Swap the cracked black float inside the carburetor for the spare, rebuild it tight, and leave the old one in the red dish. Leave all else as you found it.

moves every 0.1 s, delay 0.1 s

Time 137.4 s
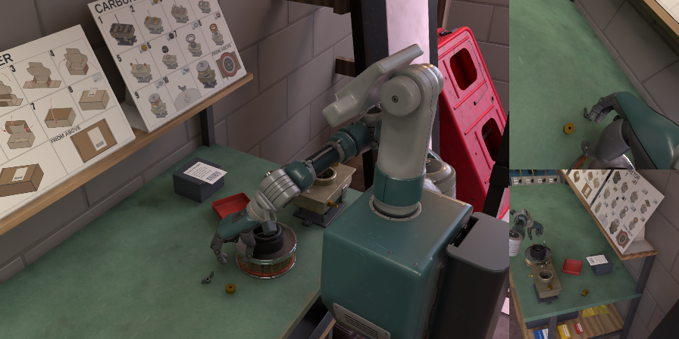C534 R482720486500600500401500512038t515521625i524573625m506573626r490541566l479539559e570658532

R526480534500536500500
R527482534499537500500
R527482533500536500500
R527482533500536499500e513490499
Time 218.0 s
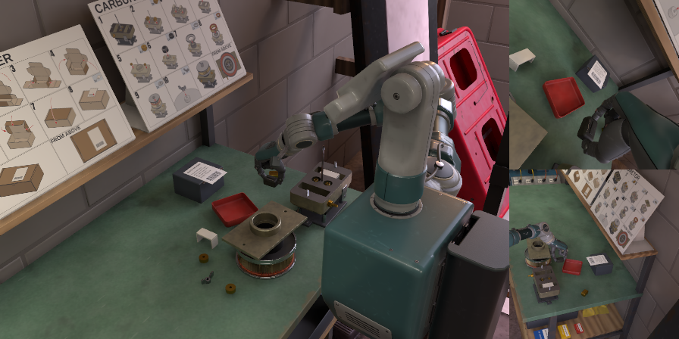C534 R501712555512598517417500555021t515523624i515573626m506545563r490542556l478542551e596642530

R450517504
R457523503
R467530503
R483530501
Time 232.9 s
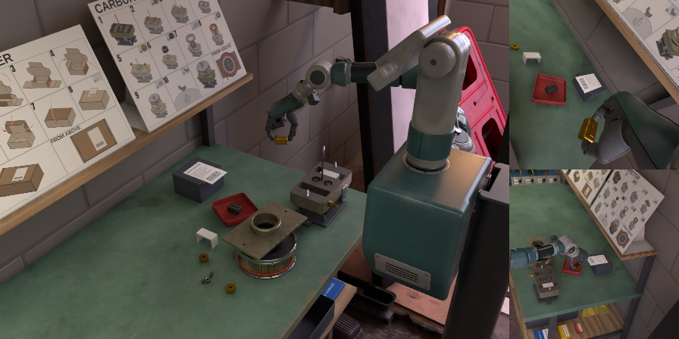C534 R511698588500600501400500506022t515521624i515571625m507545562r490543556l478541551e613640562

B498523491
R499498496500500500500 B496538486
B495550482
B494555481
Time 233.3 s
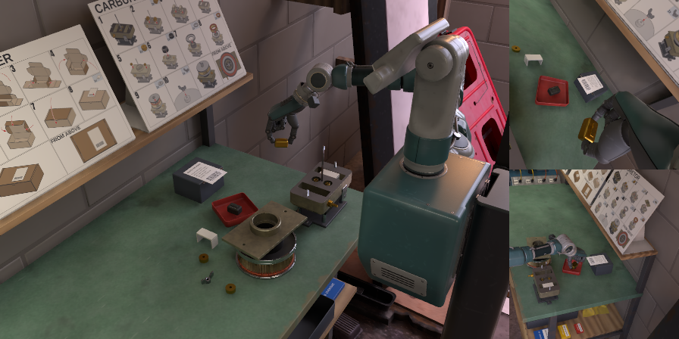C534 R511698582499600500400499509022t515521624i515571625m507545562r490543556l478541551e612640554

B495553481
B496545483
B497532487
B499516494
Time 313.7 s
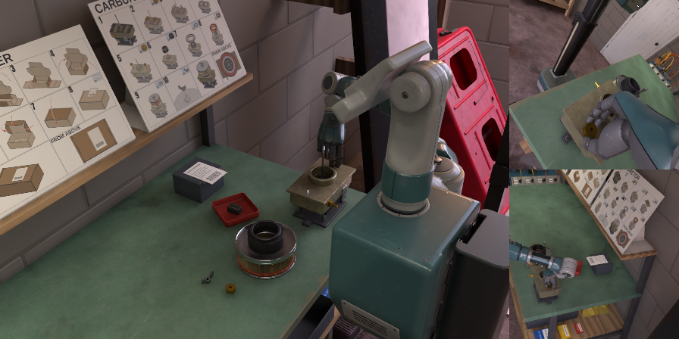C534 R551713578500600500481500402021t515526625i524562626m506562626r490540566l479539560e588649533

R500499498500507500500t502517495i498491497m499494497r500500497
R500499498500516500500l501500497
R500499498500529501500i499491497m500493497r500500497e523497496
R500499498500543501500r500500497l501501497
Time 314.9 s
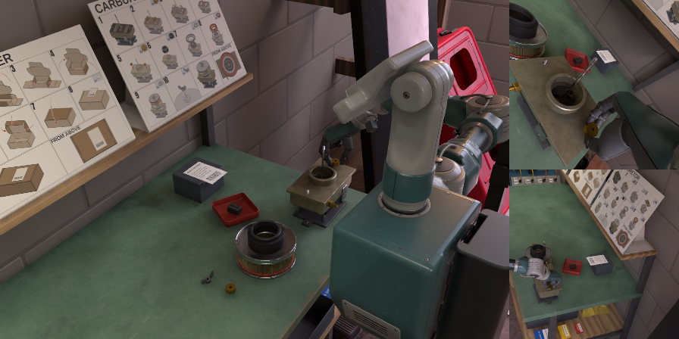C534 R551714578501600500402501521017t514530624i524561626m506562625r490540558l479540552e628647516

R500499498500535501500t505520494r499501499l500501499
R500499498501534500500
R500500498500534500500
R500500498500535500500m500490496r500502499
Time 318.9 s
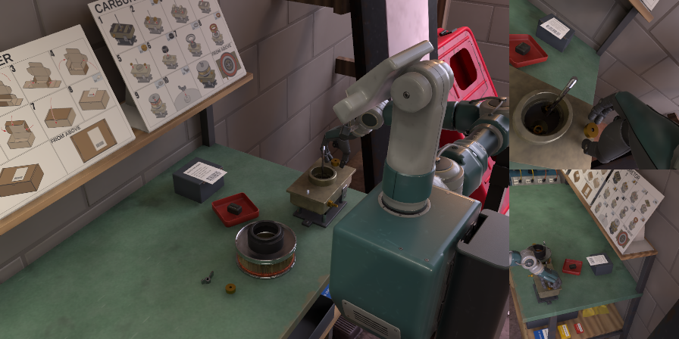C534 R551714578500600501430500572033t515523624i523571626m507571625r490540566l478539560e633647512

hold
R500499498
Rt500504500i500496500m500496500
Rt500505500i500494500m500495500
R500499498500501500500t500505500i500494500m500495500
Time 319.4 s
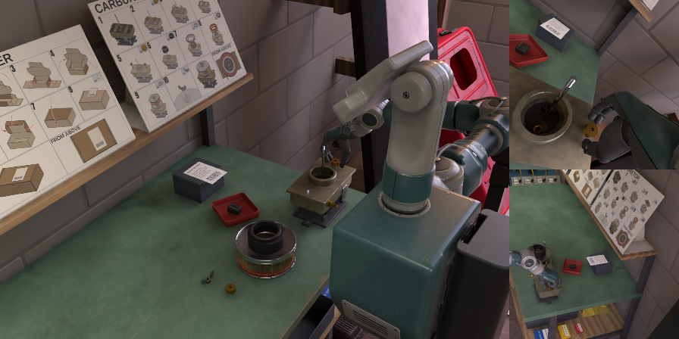C534 R551714578500600500430500571032t515523624i523570626m507570625r490540566l478539560e633647512

Rt500505500i500494500m500495500
Rt500504500i500494500m500495500
R500499499500501500500t500499500i500494500m500495500
Rt500504499i500497499m500498499
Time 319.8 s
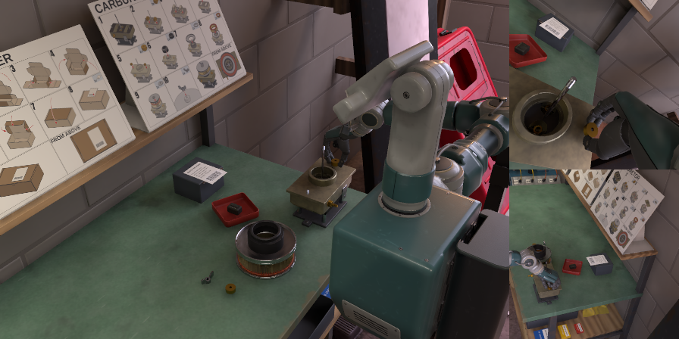C534 R551714578500600500431500572020t515528625i524563626m507564626r490540566l478539560e633647512

R500500498500502500500t501513496i499495497m499495497r500500498l501500498
R501500498500504500500t502521493i499492496m499493496r500500497
R501499498500511500500t502521493i498491497m499492496r500500497l501501497e500503500
R500499499500520500500r500500497
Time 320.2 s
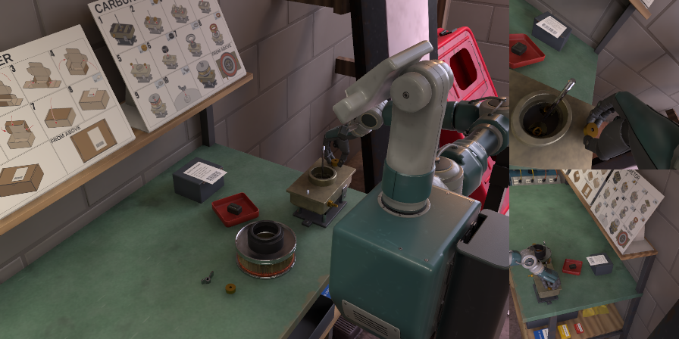C534 R551714578500600500433500575018t515530624i524561625m506563625r490540564l479539558e633647512

R500500499500531500500m500491496r500500497l501500498
R500500500500539501500r500500497l500500498
R500500500500546501500t506518495i498491497r500500497l500500498
R500500500499551501500e471501522
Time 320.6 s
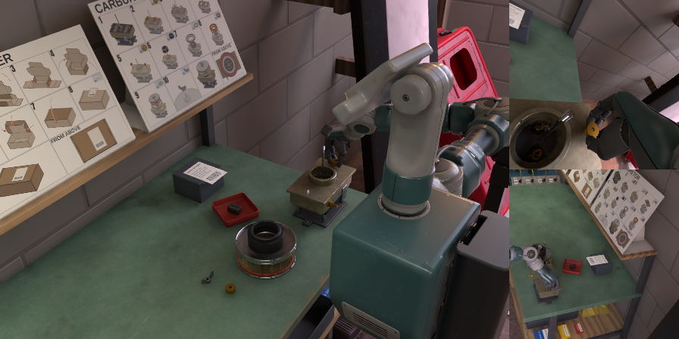C534 R551714578500600500470500595016t511531623i524560625m506563625r490540561l479540555e630648515

R500500500499554500500t510518494m500490496r500501497l500501498
R501500499499554500500
R502500498499554500500t514519494i498494498l500501498
R502499497499555500500e455496521
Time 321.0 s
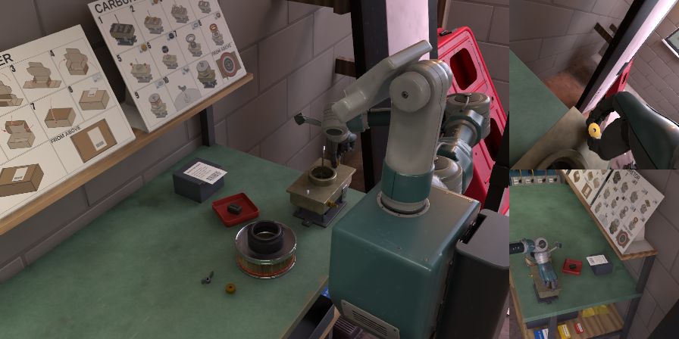C534 R551714579499600500545500589016t507530623i524559625m507564625r490541558l479541553e616649524

R500499498499555500500t516520494i498492497r499501499l500501499
R498499499499554500500i498488496m499495498l500501499
R499500500499554500500e462503510
R499500499499554501500t514520494i498489496r500502499
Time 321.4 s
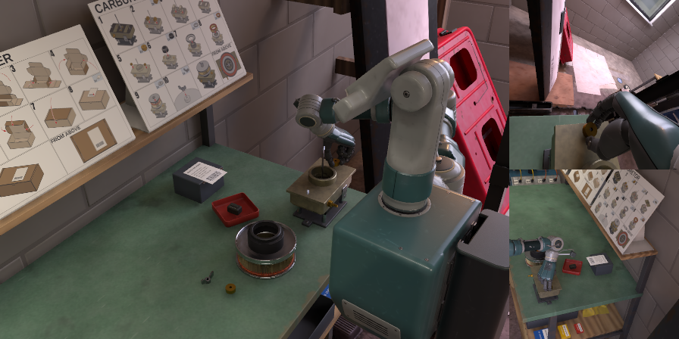C534 R552714578500600500596500529016t510530623i524561625m507561624r490542556l478542551e598649531

R500499499499540501500
R500499500500519501500t518518495i496487496
Rt509515496i498490497m500496499
hold
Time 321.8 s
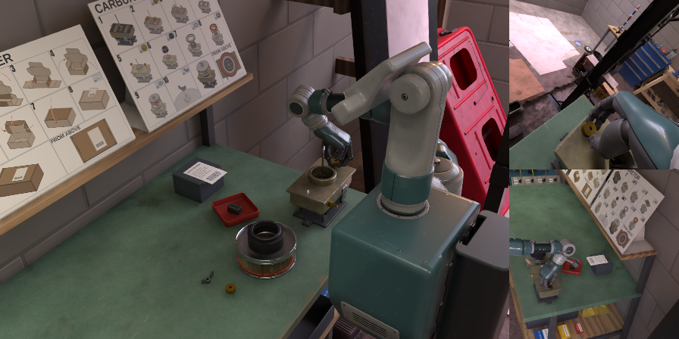C534 R552714577500600500597500474011t507534622i524562626m506558623r490543556l478542551e589650533

hold
Rt510511497i498492497m500499499r500499501l500499501
Rt510500500i499500499m500506501r500500503l500500503
Rt509489502i500509500m500513502r500498508l501498506
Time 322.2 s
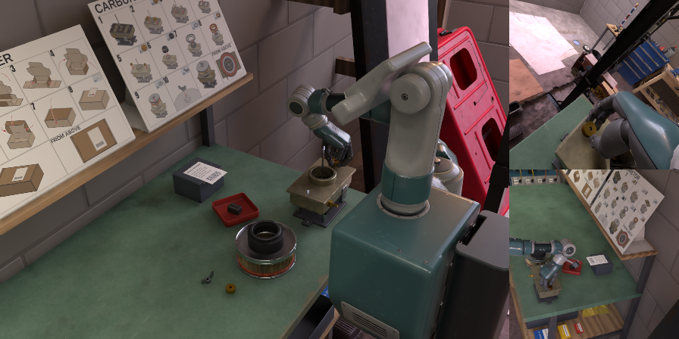C534 R552714577500600500596500473010t506535622i524562626m506559623r490543556l478542551e588650533

Rt509486502i500511500m501514502r500498508l501498507
Rt508488501i499510500r500498506
Rt503493500i499504500m500504500r500499503l500499503
Rt500498500
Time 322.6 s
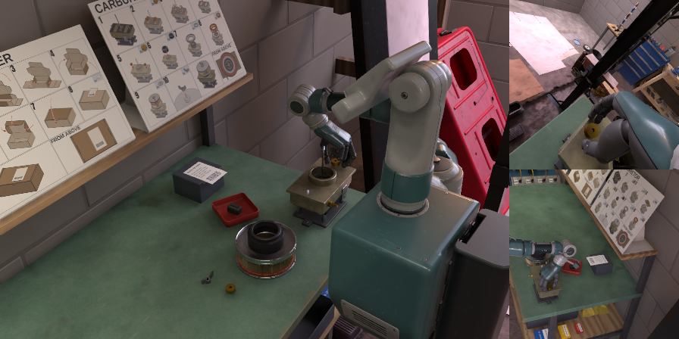C534 R552714579500600500596500473038t516521624i524573625m507573625r490541565l479539559e589650533

Rr500500501
R500493498
R500482498
R500468498
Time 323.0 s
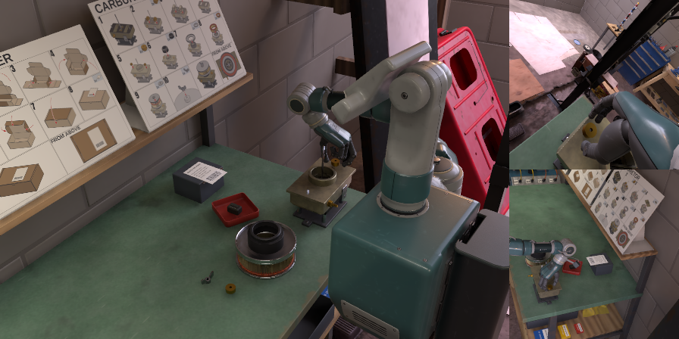C534 R552711578500600500596500473039t515520624i523573626m506574625r490540566l478539560e589650533

R500458498e496457499
R499451498e493449497
R499447497500499500500e493451494
R497449493500495500500e495457492
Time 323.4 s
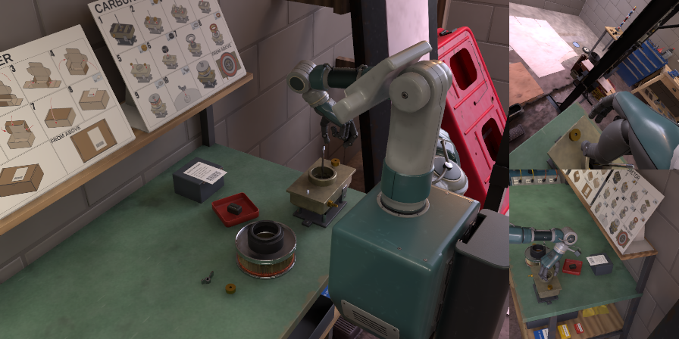C534 R551693578500600500596501473039t515520624i523573626m506574625r490540566l478539560e589634532

R492453487500488500500e498462490
R486466479500480499500e502472491
R481482473501474499500e506484494
R477497469501470499500e507493496
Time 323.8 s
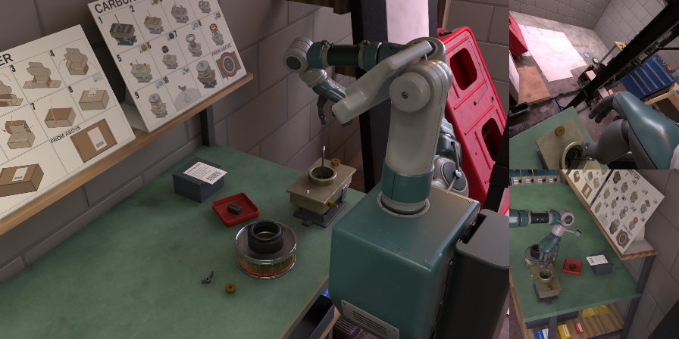C534 R547676572500600500600500495039t515520624i523573626m506574625r490540566l478539560e589618528

R475507467500468500500e505498498
R474512466500466500500e504500499
R474514466500466500500e502500500
R474514465500466500500
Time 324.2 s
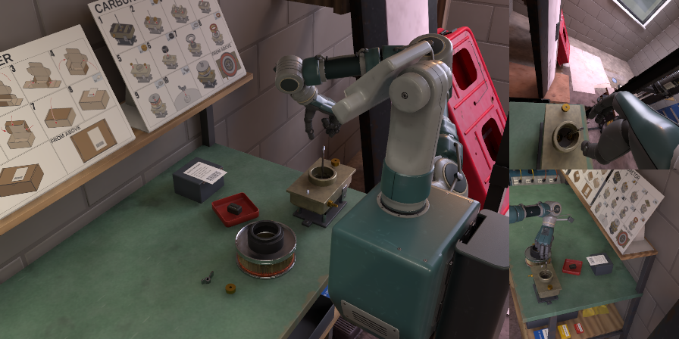C534 R536680558500600500590500544039t515520624i523573626m506574625r490540566l478539560e591616527

R474515465500466500500
R474515465500466500500e499510504
R474515465500466500500
R475515465500466500500e499512505
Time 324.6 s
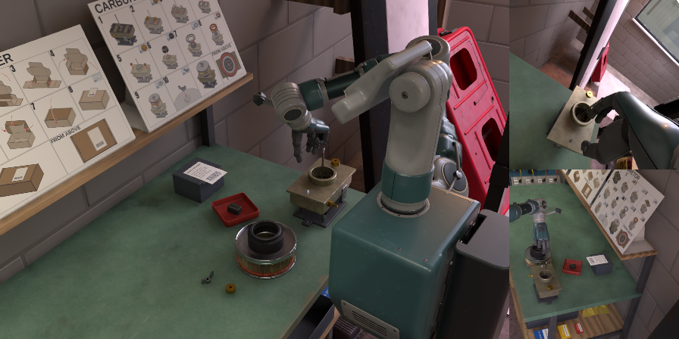C534 R525687543500600500557500582039t515520624i523573626m506574625r490540566l478539560e590617527

R474514465500465501500e497511504
R474515465500465501500e496515505
R474515466501466500500e494516506
R475515466500466500500e493511504
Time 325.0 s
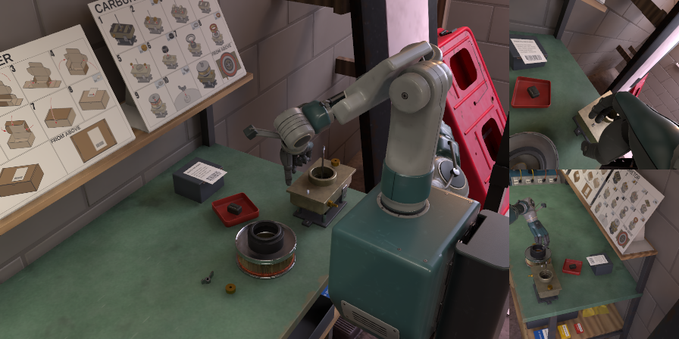C534 R514693529500600500507500600039t515520624i523573626m506574625r490540566l478539560e587621529

R474515466500466500500e491506503
R475515465500466501500e491504502
R474515466500466501500e490505502
R474516466500466500500e488506503
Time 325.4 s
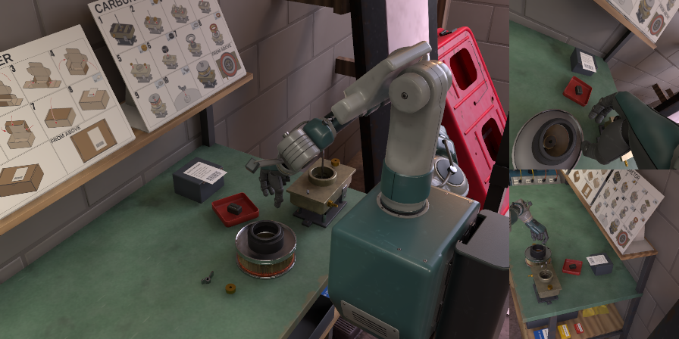C534 R503700514500600500457500590039t515520624i523573626m506574625r490540566l478539560e582624531

R474516466500465500500e489513504
R474515466500465501500e490517504
R474515467500466501500e486512502
R474515466500466501500e482506501
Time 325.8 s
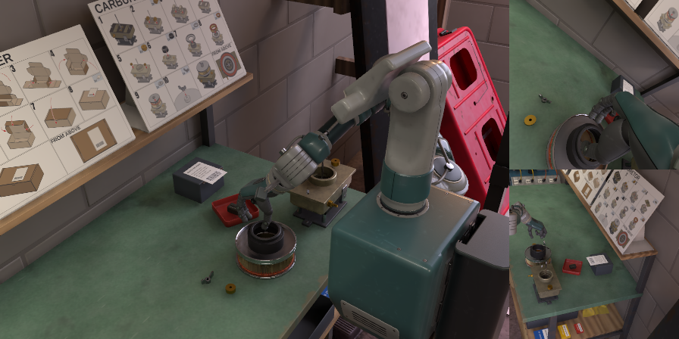C534 R492707499500600501417500556039t515520624i523573626m506574625r490540566l478539560e575628532

R474516466500466500500
R474518468500467500500
R476523470500469500500
R481531477500476501500e473514497
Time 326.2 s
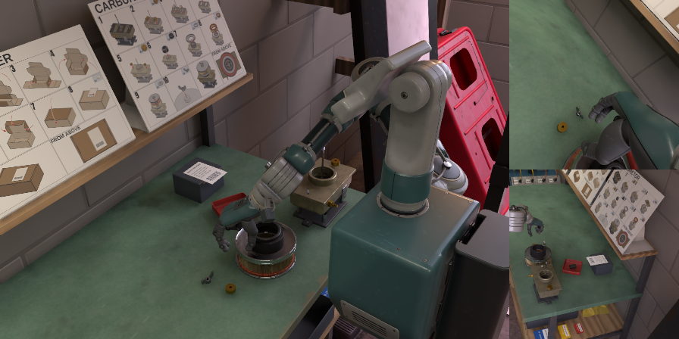C534 R481715485501600501400500509039t515520624i523573626m506574625r490540566l478539560e564630531

R489541487500486501500e478524498
R495541495499494500500
R499533499
R500521500
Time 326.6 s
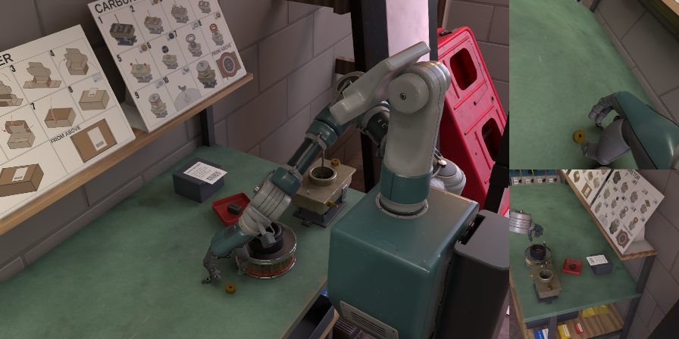C534 R476731480501600500401501489039t515520624i523573626m506574625r490540566l478539560e554639530

hold
hold
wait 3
R500500500
hold
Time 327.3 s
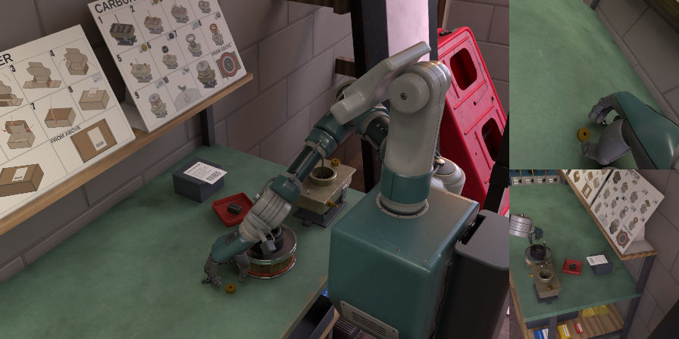C534 R477734480500600500401500490039t515520624i523573626m506574625r490540566l478539560e553644531

hold
R501500499
R501503500
R501508500
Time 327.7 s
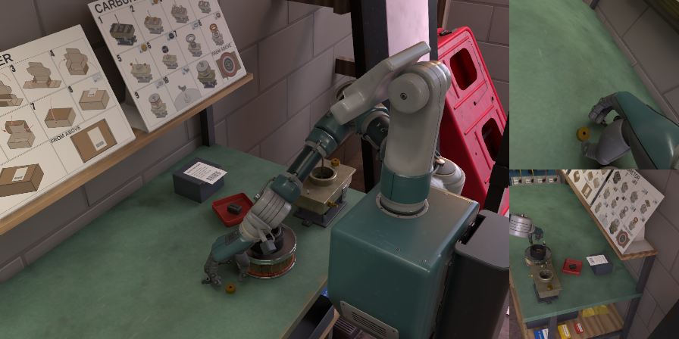C534 R477735480500600500401500490039t515520624i523573626m506574625r490540566l478539560e554644531

R501511500
R501512500
R500512500
R500511499
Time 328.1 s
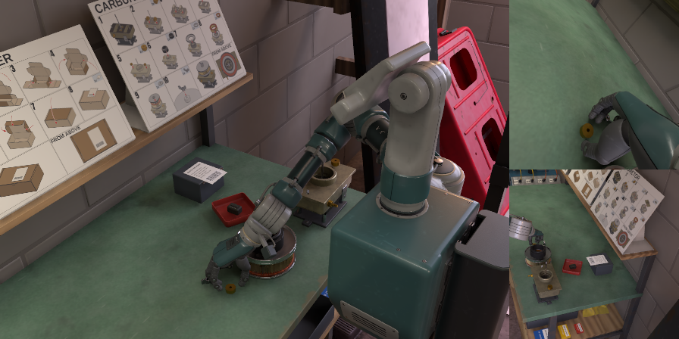C534 R477739481500600500401500490039t515520624i523573626m506574625r490540566l478539560e554647531

R500507498
hold
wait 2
Rt500505500i500495500m500495500
hold
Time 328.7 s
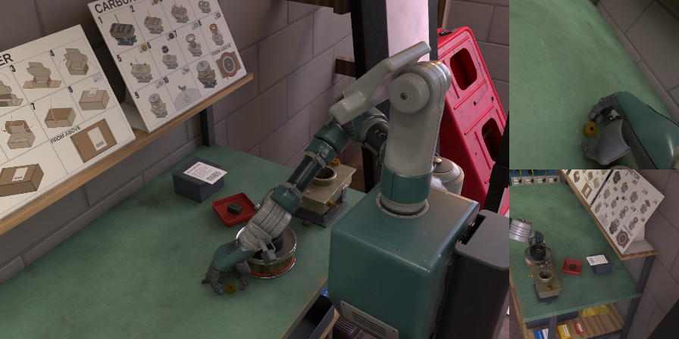C534 R477742481500600500401500490039t515520624i523573626m506574625r490540566l478539560e553650531

Ri500494500m500495500
Rt500504500i500494500m500495500
Ri500494500m500495500
Rt500504500i500494500m500495500
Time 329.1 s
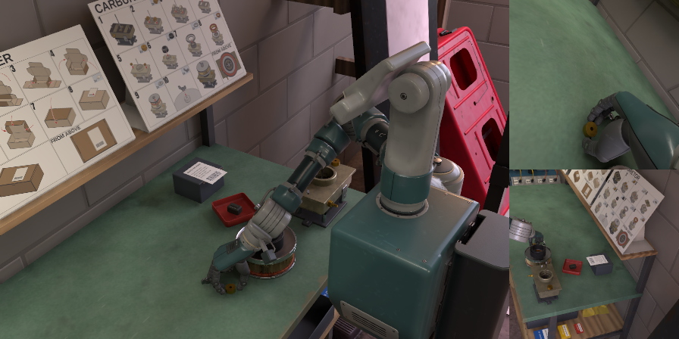C534 R477742481500600500401500490027t515525624i523566626m506567625r490540566l478539560e553650531

Rt500504500i500494500m500495500
Rt500499500i500499499m500495500
Rt500499500i500500499m500495500
Rt500507499i499495499m500499499
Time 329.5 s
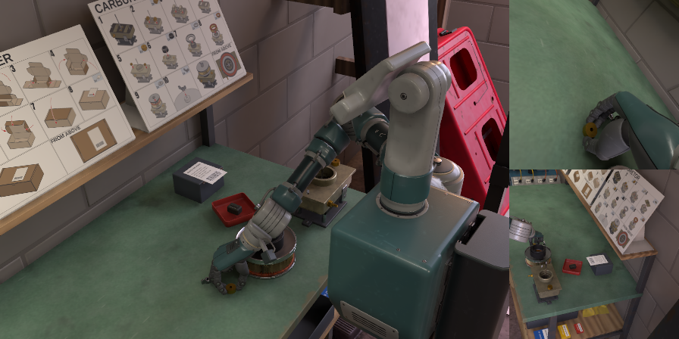C534 R477742481500600500401500490021t515526625i524562626m506562626r490540566l478539560e553650531

Rt501516496i499491498m500497497r500500497l501501498
Rt501515496i499492498m500497498
R500493499t502515496i499492498m500495498r500500497l501500497e500494500
R500481499i498491497r500500497l501500498e501483501
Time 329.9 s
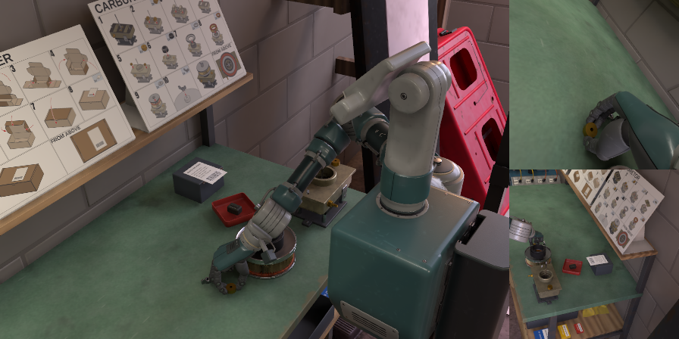C534 R477742481500600500401500490018t514528624i524561626m506561625r490540564l479540558e553650531

R501466498m500494498r500500497l500500498
R501455498501499500500i498490497r500500497l500500498e507462500
R506453504501495500500m500495498r500500497l500500498e517460500
R513456513500488500500t503515496l500501498e531463500
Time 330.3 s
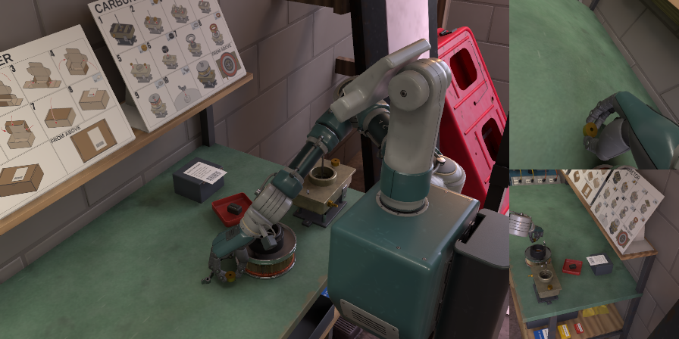C534 R477729481500600500401500489017t514528624i524561626m506560625r490540561l479540555e555639531

R516467517500483500500t503517495i498489496m500494497r500501497l500501498e532468499
R515481516500483500500t503519494i498488496m500493497l500501498e521471496
R512491515500485499500t503520494l500501498e511473494
R511494515501486499500r499501499e514486497
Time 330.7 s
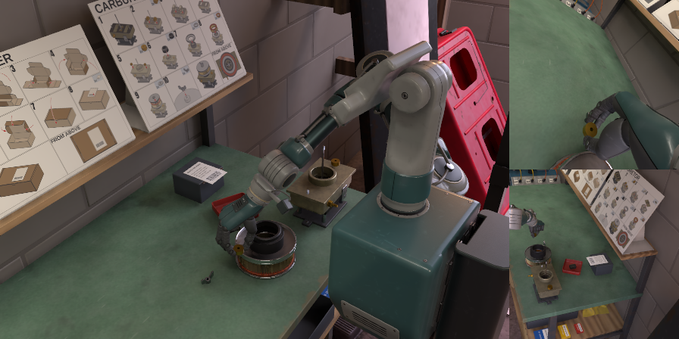C534 R483715488500600500405500469017t515529624i524561626m506560625r490541557l478541553e567625531

R513494517501485500500t503515496i498490497m499495498l500501499e526509504
R517495518500483500500t503514496m499496498r500501499e536530509
R519495520500481500500r500502499e536537508
R521495523501478499500
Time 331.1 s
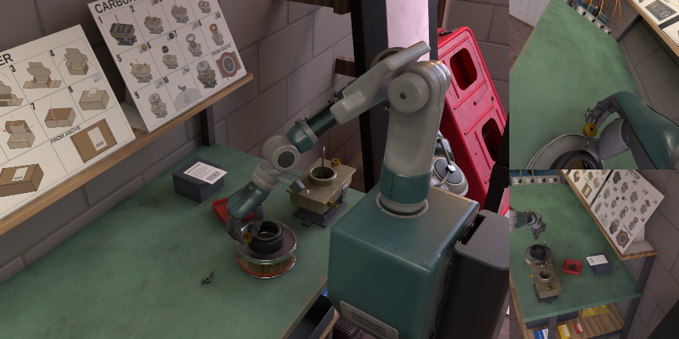C534 R489712495500600500414500448017t515529624i525561626m506560625r490542556l478542551e577627532

R523494526501475499500t503516495i497489496m500495498
R524493527500473500500t503518494i497488495
R525493528500473500500t503520494i497487495m500494498
R525493528501473499500t503519494i497486495e503504500
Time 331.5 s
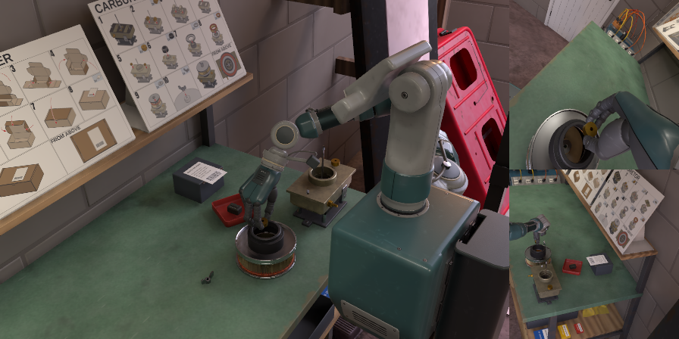C534 R498710507500600500438500421017t515529624i524561626m506560624r490543556l478542551e588637533

R525493528501473499500e499500500
R524492528501473499500e497498500
R525493529501473499500e493499501
R525493529501473499500e493499501
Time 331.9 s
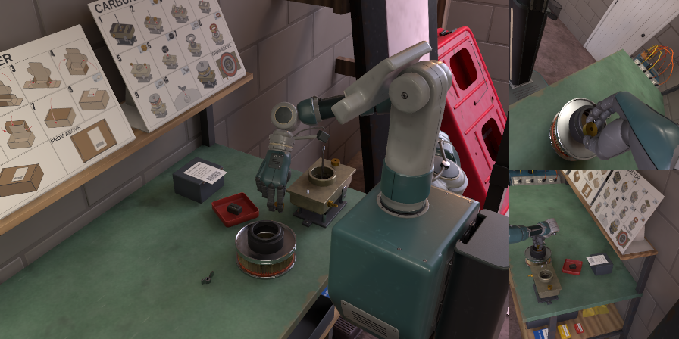C534 R509707520499600500474499404016t515529624i524561626m506560625r490543556l478542551e589638532

R525494528501473499500e492498501
R525494528502472498500
R525494528502472498500
R523497527502474499500
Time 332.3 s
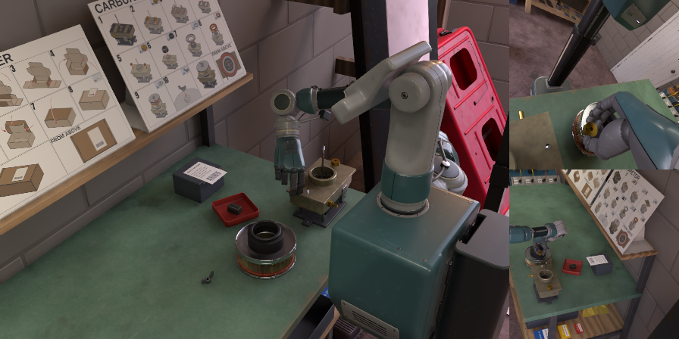C534 R520704533499600499514499401016t515529624i524561626m506560625r490543556l478542551e587637533

R521502525502477499500
R513511516502485498500
R505519505e492502501
R501515500501499499500e494502501
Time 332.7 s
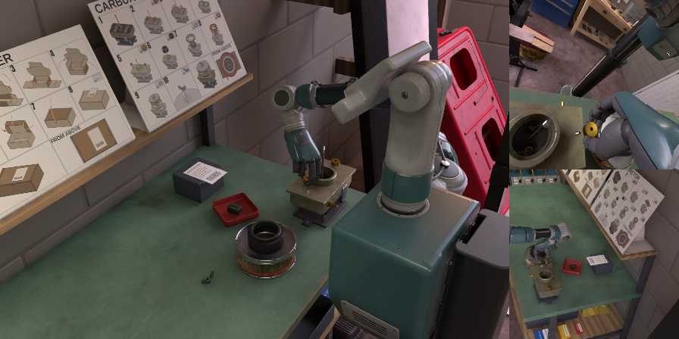C534 R528705543499600499544500410016t515529624i524561626m506560625r490543556l478542551e585639533

hold
hold
R500499498
hold
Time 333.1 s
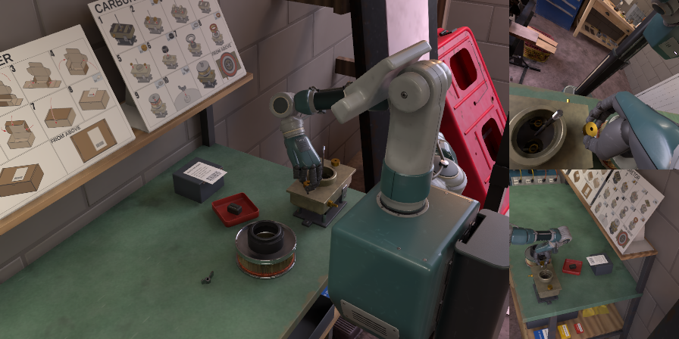C534 R528709544500600500545500411016t515529624i524561626m506560625r490543556l478542551e584639533

hold
hold
R500499498
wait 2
R500503498501500499500
R500506497501500498500i497485494m500495498
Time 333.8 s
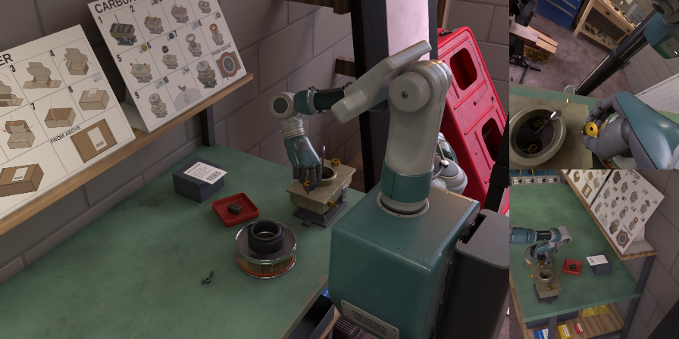C534 R528709543500600500545500411016t515529624i524561626m506560625r490543556l478542551e584639533

R500508497
R501508499
R501505499
hold
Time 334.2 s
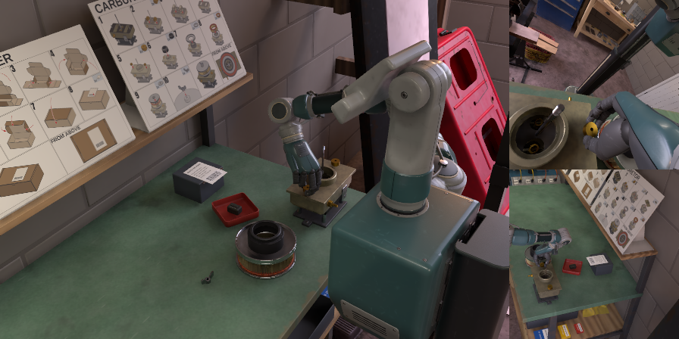C534 R528713543502600501545500411016t515529624i524561625m506559624r490543556l478542551e583640533

hold
R500500499500511501500
R500500499500525502500
R501500499500540502500e529504496
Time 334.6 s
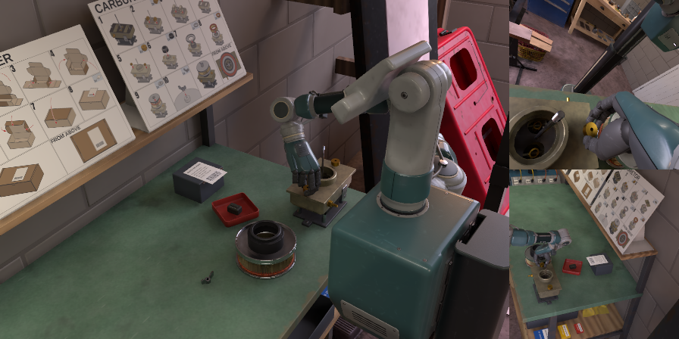C534 R528713543501600500535500406016t515529624i524561625m506559624r490543556l478542551e584640533

R500500499500551502500
R500500499500555501500
R500499499499556501500e546504486
R500499499499557501500
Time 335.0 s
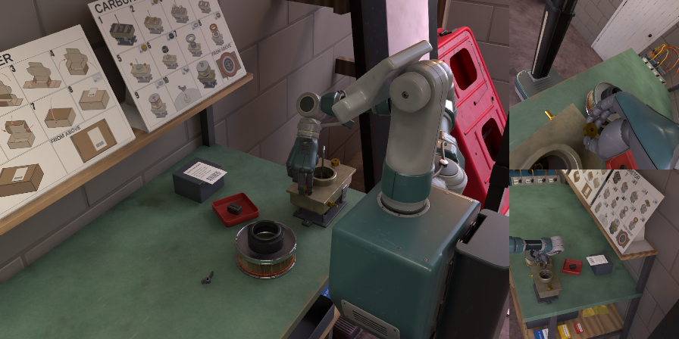C534 R528713543501600501462501407016t514529624i524560625m506560624r490543556l478542551e599643531

R501499498500556501500
R501499498500552501500
R501499498500548502500
R500499498500544502500
